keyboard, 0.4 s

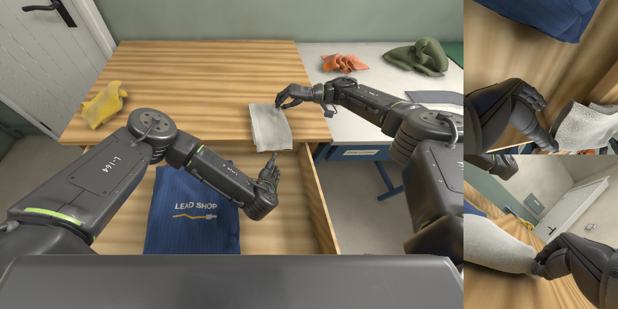R 175 459 504, -57 81 13, -79 -59 18, 3, tips 12 30 105, 18 45 106, 4 47 106, -11 38 102, -23 40 92. L 130 527 301, 42 0 91, 0 -100 0, 51, tips 7 11 102, 18 -53 105, 3 -52 105, -11 -54 102, -24 -55 92. Base. Head 0 57. Camera 636, 0 84 54, 100 0 0

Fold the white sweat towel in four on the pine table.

R> x3 L> d1 f5 w20 z5 thumb -1 5 -2
